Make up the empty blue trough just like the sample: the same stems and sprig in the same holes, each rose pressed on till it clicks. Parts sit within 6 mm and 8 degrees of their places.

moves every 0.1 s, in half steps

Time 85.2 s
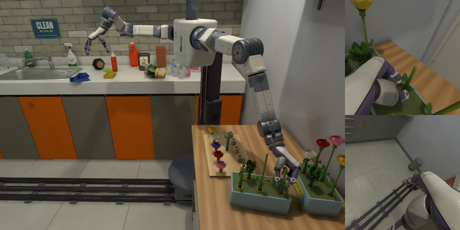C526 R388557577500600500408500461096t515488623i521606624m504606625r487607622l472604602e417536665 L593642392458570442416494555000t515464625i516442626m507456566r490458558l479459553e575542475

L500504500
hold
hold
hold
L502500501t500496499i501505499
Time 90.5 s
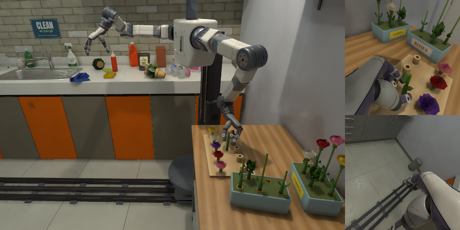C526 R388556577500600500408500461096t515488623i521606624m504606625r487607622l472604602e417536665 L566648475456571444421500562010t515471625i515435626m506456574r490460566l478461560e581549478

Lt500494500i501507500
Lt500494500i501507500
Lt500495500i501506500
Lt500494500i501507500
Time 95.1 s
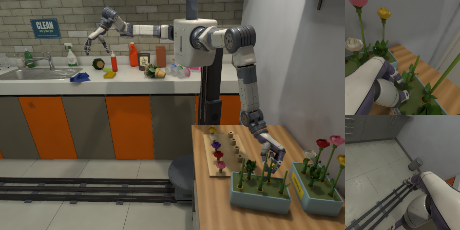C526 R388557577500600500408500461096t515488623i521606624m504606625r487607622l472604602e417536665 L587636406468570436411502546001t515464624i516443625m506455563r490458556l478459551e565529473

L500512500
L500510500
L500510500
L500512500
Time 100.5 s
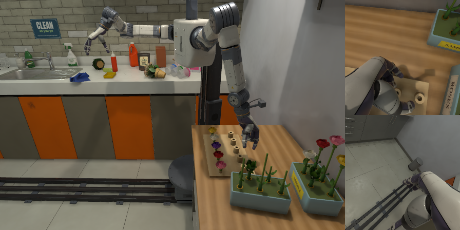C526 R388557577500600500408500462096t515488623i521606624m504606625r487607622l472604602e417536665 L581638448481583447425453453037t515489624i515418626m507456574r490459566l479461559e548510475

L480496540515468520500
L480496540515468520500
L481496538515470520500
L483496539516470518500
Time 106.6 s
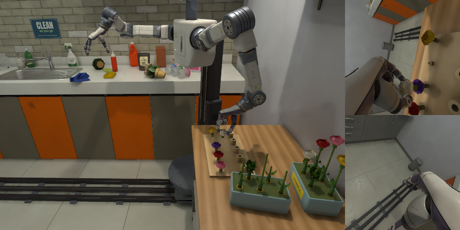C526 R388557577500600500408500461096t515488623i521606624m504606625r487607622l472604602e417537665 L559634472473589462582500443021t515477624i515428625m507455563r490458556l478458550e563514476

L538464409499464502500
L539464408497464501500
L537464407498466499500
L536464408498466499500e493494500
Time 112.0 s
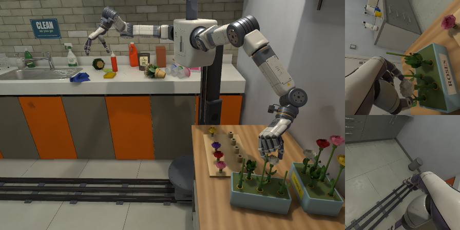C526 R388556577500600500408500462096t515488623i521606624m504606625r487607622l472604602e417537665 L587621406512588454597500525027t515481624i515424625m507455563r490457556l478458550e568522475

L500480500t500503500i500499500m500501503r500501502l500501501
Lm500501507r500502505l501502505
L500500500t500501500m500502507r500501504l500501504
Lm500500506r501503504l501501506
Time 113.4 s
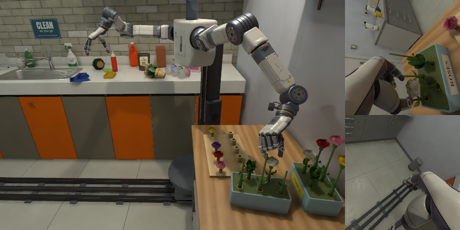C526 R388557577500600500408500462096t515488623i521606624m504606625r487607622l472604602e417537665 L586619406512588454597500525019t515477624i515430626m506457574r490460566l479461559e566520475

Lt500488500i500512500
Lt501495499i501506499
Lt502482494i503519493m500500498r500500498l500500498
Lt500497499i501506499m500500501r501500500l500501500
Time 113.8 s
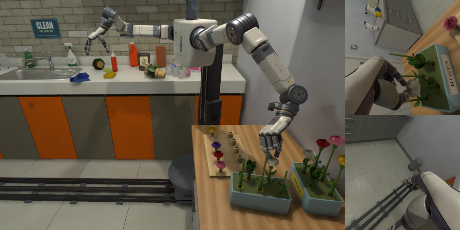C526 R388557577500600500408500462096t515488623i521606624m504606625r487607622l472604602e417537665 L586619406512588454597500525000t516463622i517446622m506457573r490460565l479461558e566520475

Lt501488496i502513496m500500498r500500498l500500499
Lt500495498i501506498m500500497r500500497l500499498
Lt500496499i500504499l501499497
Lt499508503i498489503m500500502r500500502l500500502
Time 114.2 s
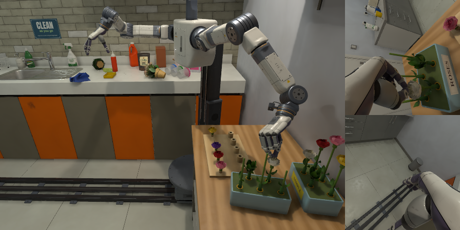C526 R388557577500600500408500462096t515488623i521606624m504606625r487607622l472604602e417537665 L586619406512588454597500525000t515461621i517448623m506456570r490460562l479460556e566520475

L499500497m500500502r500499503
Lt500508503m500500502l500501502
Lt501506502m500500502r500500502l501500501
hold
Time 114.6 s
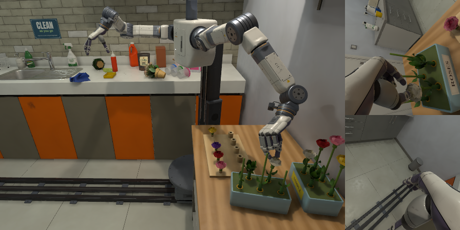C526 R388557577500600500408500462096t515488623i521606624m504606625r487607622l472604602e417537665 L586619405512588454597500525006t514468624i515439625m506456574r490460566l479461559e566520475

L501502498m500500501
Lt502503501
hold
L500498500
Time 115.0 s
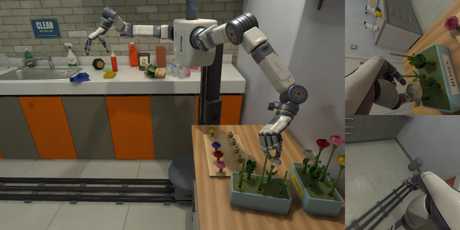C526 R388557577500600500408500462096t515488623i521606624m504606625r487607622l472604602e417537665 L586618405512588454597500525008t514470625i515438625m506456574r490460566l479461560e566520475

L500494500t502501500
L500492500t501499500
Lt500498499
L500498500t499498499
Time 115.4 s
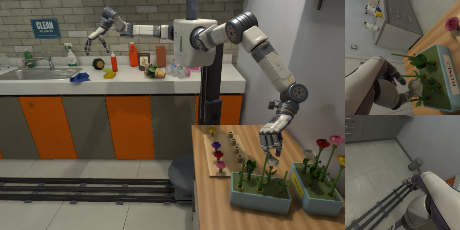C526 R388557577500600500408500462096t515488623i521606624m504606625r487607622l472604602e417537665 L586617405512588454597500525007t516469625i515438625m506456574r490460566l479461560e566519475

hold
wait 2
L500506500
L500510500
L500514500
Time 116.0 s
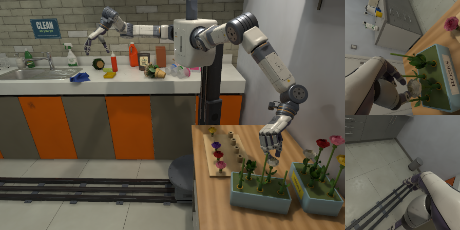C526 R388557577500600500408500462096t515488623i521606624m504606625r487607622l472604602e417537665 L586619405512588455597500525006t515468624i515438625m506456574r490460566l479461560e566520475

L500516500
L500522500
L502526501
L502532501i500501500
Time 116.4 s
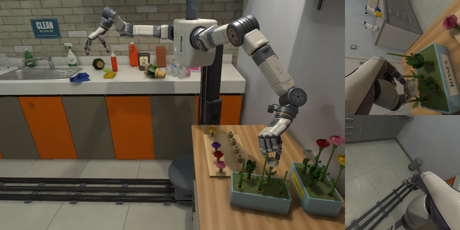C526 R388556577500600500408500461096t515488623i521606624m504606625r487607622l472604602e417536665 L586621405512588454597500525010t512471624i515435626m506456575r490460566l479461560e568522475

L502536501t503497500
L504534501t505496500i501505499
Lt507495500i501507499
L507532500
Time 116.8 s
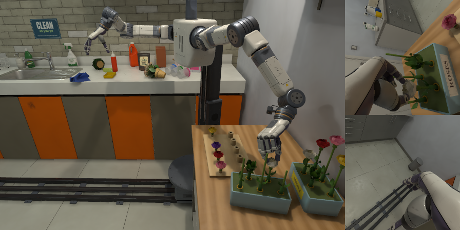C526 R388557578500600499408500462096t515488623i521606624m504606625r487607622l472604602e417537665 L585622405512587453597500525012t510471624i515434626m506456575r490460566l479461560e569524475

Lt509494500i501508499
L506530502t510498500i501504499
L506516499t511498500
L504498498
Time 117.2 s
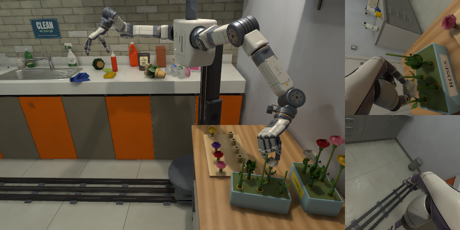C526 R388557578500600500408500462096t515488623i521606624m504606625r487607622l472604602e417537665 L586622406512588453597500525012t513472625i515435626m506456575r490460566l479461560e568523475

L502478497t511498500
L501458503502504501500t508502499i500498499
L491454530500516500500t502517500i500483500
L484462562500528500500t495517500i500481500
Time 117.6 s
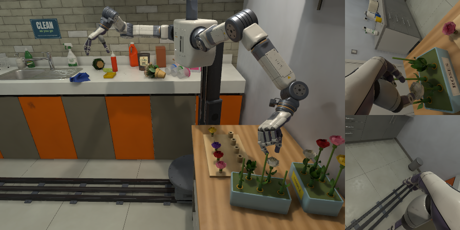C526 R388556576500600500408500461096t515488623i521606624m504606625r487607622l472604602e417537665 L585614409509588453598500518024t522480625i515427625m506456574r490460566l479461560e565517476

L481486584500534500500t493513500e482472505
L481506591500536500500i499495500e486482503
L480520593502538501500e492490502
L480522593502540501500
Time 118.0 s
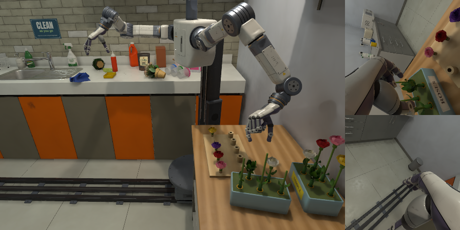C526 R388556577500600500408500462096t515488623i521606624m504606625r487607622l472604602e417536665 L580615428496588453600500492037t515489624i515418625m506456574r490460566l479461560e562512477

L481524596502540501500
L480522597500538500500
L480524597501538498500
L478524596503540499500
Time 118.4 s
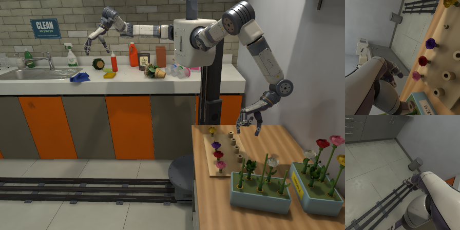C526 R388556577500600500408500462096t515488623i521606624m504606625r487607622l472604602e417536665 L576620448484588455594499465037t515489624i515418625m506456574r490460566l479461560e562511477

L479526595502540501500
L481526596502538501500e495508497
L482526594503538499500e493510495
L480524593503538499500e495508497
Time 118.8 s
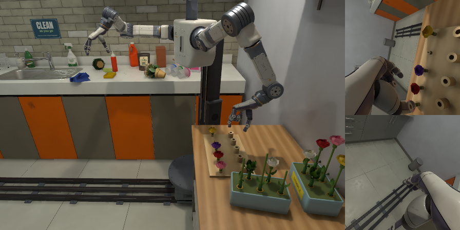C526 R388556577500600500408500461096t515488623i521606624m504606625r487607622l472604602e417537665 L571625468472588462580500440037t515489624i515418625m506456574r490460566l479461560e562512477

L479524595500538500500
L479524595500538500500
L478526592502540501500
L477526591503540499500
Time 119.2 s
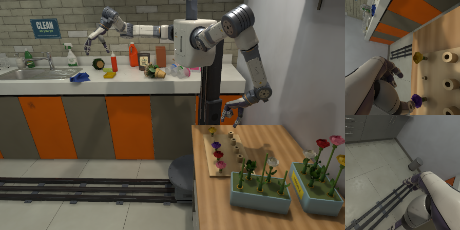C526 R388556577500600500408500462096t515488623i521606624m504606625r487607622l472604602e417537665 L566630488462588471561500420037t515489624i515418625m506456574r490460566l479461560e562514476

L474528591501538498500
L474528588501538498500
L469534578502536501500
L467538562502532501500
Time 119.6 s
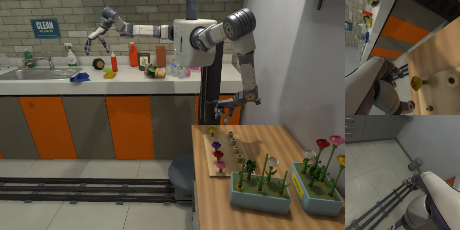C526 R388556577500600500408500462096t515488623i521606624m504606625r487607622l472604602e417537665 L560637506456588482537500407037t515489624i515418625m506456574r490460566l479461560e563516476

L471538536501522498500
L477532513501514498500
L487518501
L496506499
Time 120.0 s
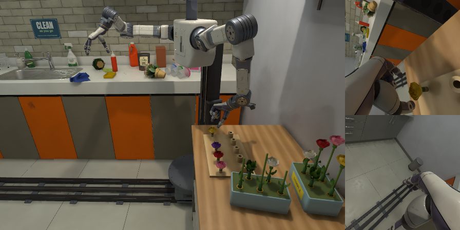C526 R388556577500600500408500461096t515488623i521606624m504606625r487607622l472604602e417537665 L556642510455588486529500404037t515489624i515418625m506456574r490460566l479461560e566521475

hold
L500500500
L498502499
L492512497
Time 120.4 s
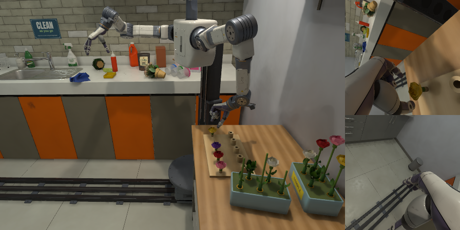C526 R388556577500600500408500461096t515488623i521606624m504606625r487607622l472604602e417537665 L555643510455588486529500404037t515489624i515418625m506456574r490460566l479461560e566521475

L486522495
L485530494
L488530497
L494528498
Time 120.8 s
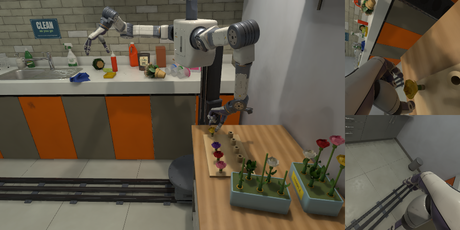C526 R388557577500600500408500462096t515488623i521606624m504606625r487607622l472604602e417537665 L552649509455588486529500404037t515489624i515418625m506456574r490460566l479461560e568525475

L497524501
L500516500
hold
hold
Lt500492500i501506500
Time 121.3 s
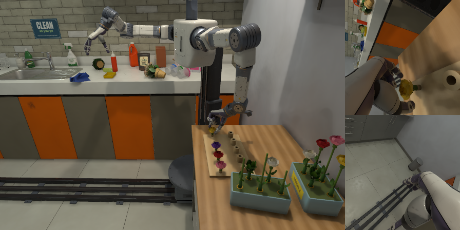C526 R388556577500600500408500462096t515488623i521606624m504606625r487607622l472604602e417537665 L552651509455588486529500404037t515489624i515418625m506456574r490460566l479461560e570528475

Lt500486500i501512500
Li500512500
Lt500498500i500502500r500500499
Lt500495499i501506499m500500498r500500498l500500499
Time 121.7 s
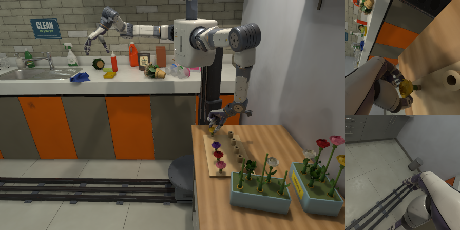C526 R388557577500600500408500462096t515488623i521606624m504606625r487607622l472604602e417537665 L552651509455588486529500404022t515479625i515427626m506457574r490460566l479461560e570528475

Lt500490498i501511498m500500497r500500497l500500497
Lt500487497i501513497m500500497r500500497
Lt501485497i501514497m500500497r500500497l501500497
Li502514497m500500497r500500497
Lm500500497r500500497l501499498
Lm500500497r500500497l500500498
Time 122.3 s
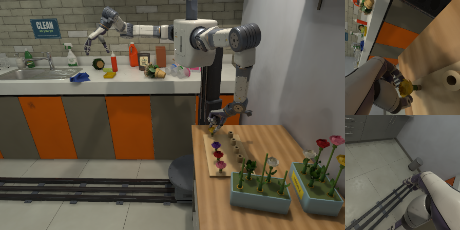C526 R388557577500600500408500461096t515488623i521606624m504606625r487607622l472604602e417537665 L552651509455588486529500404020t515477624i516428625m506456569r490460561l479460555e570528475

hold
Lm500500497r500499497l500500498
L500498500
L500484500m500500497l500499498
L501466496500498500500
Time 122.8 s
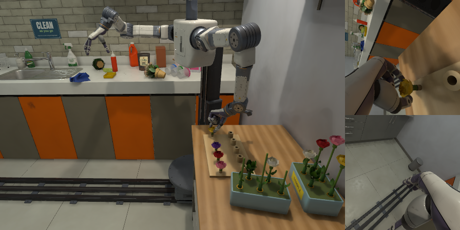C526 R388556577500600500408500461096t515488623i521606624m504606625r487607622l472604602e417537665 L552650509455588486529500404020t515477624i516428625m506456565r490459558l479460552e569527475

L500448476500488500500m500499498r499499499l500499499e468450500
L500438454500476500500e462444503
L503440432500470500500
L504446416500468500500i501514497r500499499l500499499
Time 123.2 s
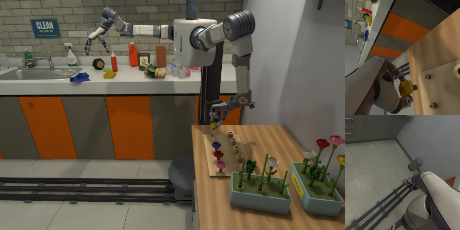C526 R388557577500600500408500462096t515488623i521606624m504606625r487607622l472604602e417537665 L553638500458588480543500410021t515477624i516428625m506455563r490458557l478459552e562516475

L504452406500466500500
L505454404501466503500
L505456404499466502500
L505456404500466500500
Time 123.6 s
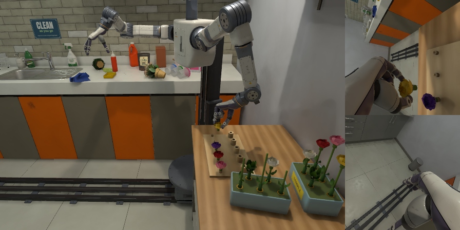C526 R388557577500600500408500461096t515488623i521606624m504606625r487607622l472604602e417537665 L554628479464588471563500423021t515477624i515428625m506455563r490458556l478458551e559508477

L503456403500466500500e483478508
L503458403499466502500e484482506
L502460405497466501500
L503458403498466499500
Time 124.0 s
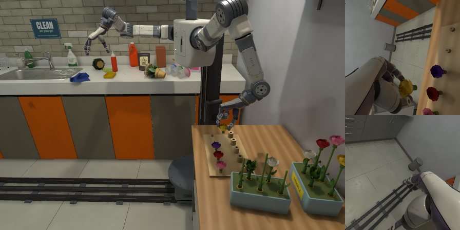C526 R388557577500600500408500462096t515488623i521606624m504606625r487607622l472604602e417537665 L555619459472588463580500440021t515477624i515428625m506455563r490458556l478458551e556504479

L504456401500466500500
L503458403499466502500
L503458403497468501500e491492503
L503458403498468499500e487494501
